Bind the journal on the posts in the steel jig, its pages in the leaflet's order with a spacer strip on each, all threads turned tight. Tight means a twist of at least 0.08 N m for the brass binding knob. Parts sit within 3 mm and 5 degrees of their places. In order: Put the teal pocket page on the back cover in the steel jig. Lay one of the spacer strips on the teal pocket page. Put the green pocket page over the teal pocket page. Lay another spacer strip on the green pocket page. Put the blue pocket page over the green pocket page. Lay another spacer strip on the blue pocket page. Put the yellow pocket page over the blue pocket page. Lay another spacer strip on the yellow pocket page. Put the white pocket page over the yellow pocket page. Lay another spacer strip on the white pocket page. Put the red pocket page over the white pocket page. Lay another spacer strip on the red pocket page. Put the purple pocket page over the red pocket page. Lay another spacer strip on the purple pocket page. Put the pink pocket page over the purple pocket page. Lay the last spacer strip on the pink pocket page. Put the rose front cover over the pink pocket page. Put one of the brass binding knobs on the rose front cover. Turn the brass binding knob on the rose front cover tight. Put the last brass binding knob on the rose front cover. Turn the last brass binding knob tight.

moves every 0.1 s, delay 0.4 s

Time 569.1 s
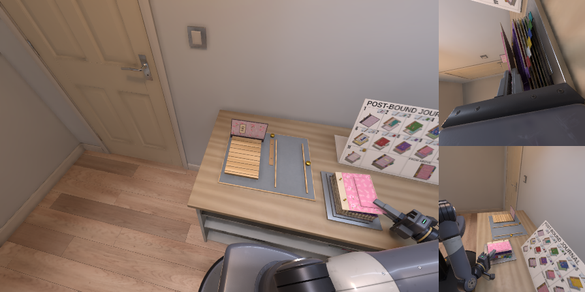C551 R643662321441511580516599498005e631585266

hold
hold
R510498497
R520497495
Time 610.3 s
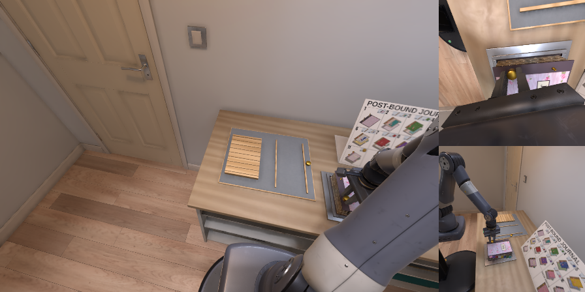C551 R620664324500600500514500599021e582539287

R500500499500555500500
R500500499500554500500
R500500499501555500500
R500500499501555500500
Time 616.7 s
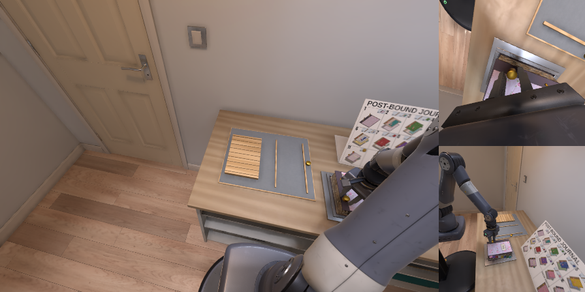C551 R620664324500600499450500587028e583539288

hold
hold
R500500499500504500500
R500500499500524500500
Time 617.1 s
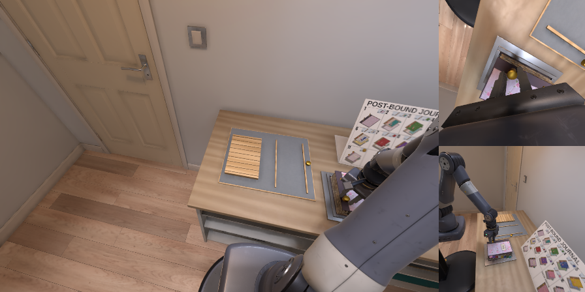C551 R620664324500600499446500584022e583539287

R500500499500544500500
R500500499500553500500
R500500499501554500500
R500500499501554500500
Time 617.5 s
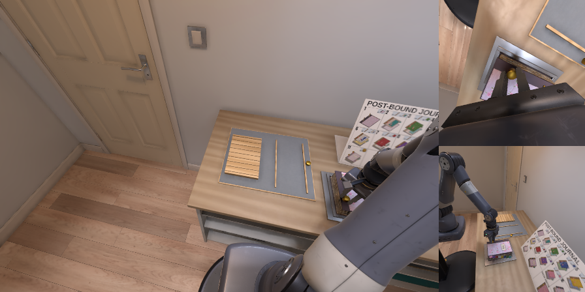C551 R620664324500600499460500592021e583539287

R500500500500554500500
R500500500500554500500
R500500500500556500500
R500500500500555500500
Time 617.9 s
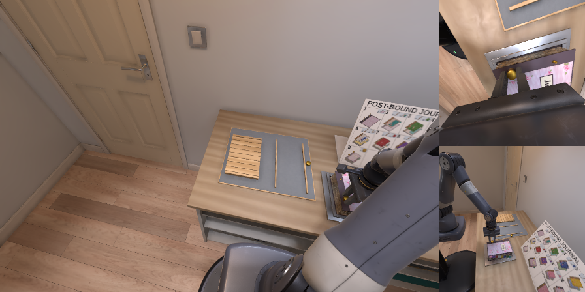C551 R620664323500600500530500595021e583539287

R500500499501555500500
R500500499501555500500
R500500499500554500500
R500500500500554500500
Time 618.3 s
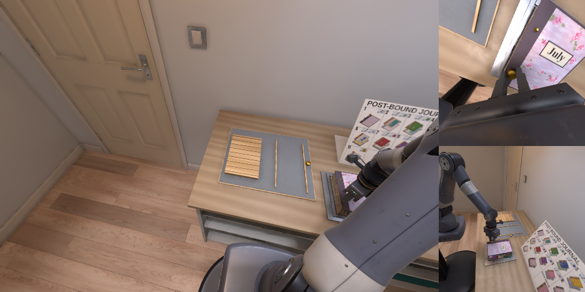C551 R620664324500600500595501532021e583539287

R500500500500555500500
R500500500501556500500
R500499500501556500500
R500499500501555500500
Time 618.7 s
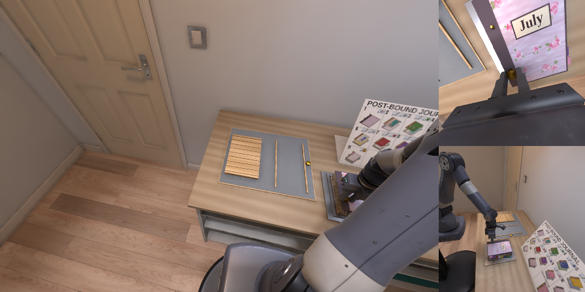C551 R620664324500600500592500461021e583539287

R500499500501554500500
R500499499501555500500
R500499499501555500500
R500499500501556500500
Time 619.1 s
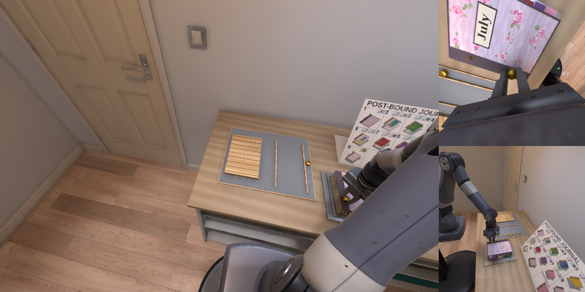C551 R620664324500600500523500403021e583539287

R500499500500555500500
R500499500500555500500
R500499499501554500500
R500499499501555500500
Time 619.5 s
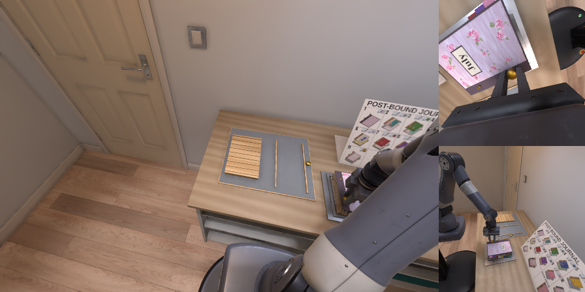C551 R620664323500600500452500412021e582539287

R500499499500554500500
R500499500500556500500
R500499500500551499500
R500499500500532499500
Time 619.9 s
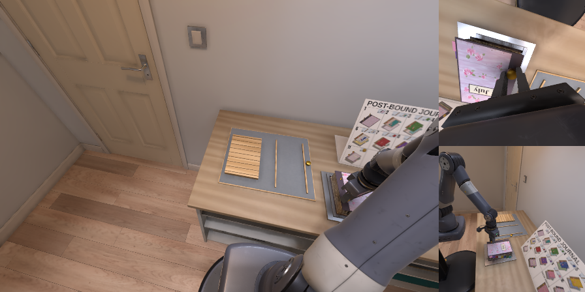C551 R620664323500600500401500487021e583539287

hold
hold
hold
R500499499500500500510
